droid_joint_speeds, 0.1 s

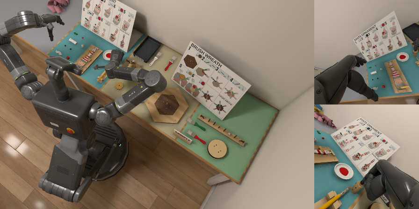R joints -47 139 61 136 30 -66 102, 512 -80 68, 42 11 -90, 87 24 43, 0, tips 21 44 80, 17 47 124, 6 43 74, -10 40 66, -22 39 59. L joints 146 49 -73 109 -80 108 -118, 417 202 321, 0 0 -100, -100 0 0, 96, tips 15 12 123, 21 -106 124, 4 -106 125, -13 -107 122, -28 -104 102. Torso joints 128. Base. Camera -224 -632 1419, 35 13 -93, 34 -94 0

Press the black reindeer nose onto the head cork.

[-0.09, 0.01, -0.04, 0.02, -0.13, -0.03, 0.06, 1.00, 0.000, 0.000, 0.000, 0.000, 0.000, 0.000, 0.000, 0.000, 0.000, 0.000, 0.000, 0.000, 0.000, 0.000, 0.000, 0.00, 0.00, 0.00, -0.01, -0.01, 0.00, -0.01, 0.00, 0.000, 0.000, 0.000, 0.000, 0.000, 0.000, 0.000, 0.000, 0.000, 0.000, 0.000, 0.000, 0.000, 0.000, 0.000, -0.001, 0.000, 0.000, 0.00]
